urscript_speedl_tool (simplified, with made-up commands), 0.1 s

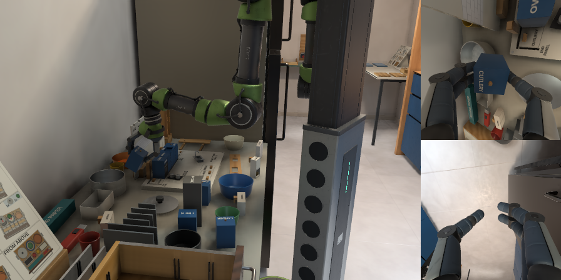R 578 490 1837, 0 100 0, -98 0 18, 23, tips 0 -21 146, 12 20 147, -12 20 147. L -263 485 1273, -47 86 18, 84 50 -19, 44, tips 0 31 144, 12 -30 147, -12 -30 147. Base. Camera 640, 0 32 95, 100 0 0

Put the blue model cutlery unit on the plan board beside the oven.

right: speedl(in_tool([0.000, 0.000, 0.000, 0.00, 0.00, 0.00]), a=5)
right: rq_move(207)
right: set_thumb([0.000, 0.000, 0.000])
right: set_index([0.000, 0.000, 0.000])
right: set_middle([0.000, 0.000, 0.000])
left: speedl(in_tool([0.026, 0.005, -0.007, -0.06, 0.04, 1.05]), a=5)
left: rq_move(196)
left: set_thumb([0.000, 0.000, 0.000])
left: set_index([0.000, 0.000, 0.000])
left: set_middle([0.000, 0.000, 0.000])
set_base([0.000, 0.000, 0.00])
